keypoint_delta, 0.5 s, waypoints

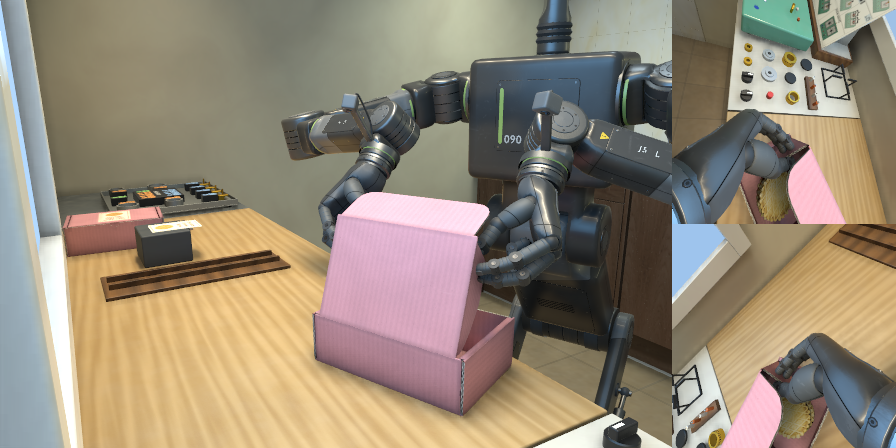R 10 213 752, 7 53 -85, -82 51 25, 9, tips 14 31 125, 20 54 126, 4 56 125, -10 43 56, -22 42 51. L 174 214 622, -84 52 -14, -44 -51 74, 8, tips 14 -32 125, 23 -53 125, 8 -57 126, -10 -43 56, -22 -42 51. Base. Camera 1223, -1 24 97, 100 3 0

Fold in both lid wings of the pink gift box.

R521593532482432475491412462t503519494i501492497m501494496r500498504l501499504 L526593528480430480465411484t501491497i500501500m499503498r500503510l501503509 B500500500
